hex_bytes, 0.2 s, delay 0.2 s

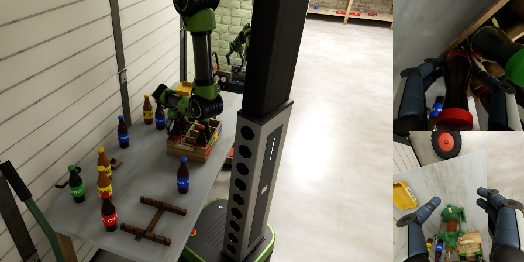R 268 797 1940, 0 100 0, 88 0 -48, 68, tips 0 -43 145, 12 42 147, -12 42 147. L -80 913 1332, -1 100 -1, 92 2 40, 46, tips 0 31 145, 12 -31 147, -12 -32 146. Base. Camera 1040, 1 56 83, 100 -2 0

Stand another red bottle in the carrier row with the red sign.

80080080080080080075D8008008008008008008008008007F87FB801800800800C1A800800800800800800800800800800800800
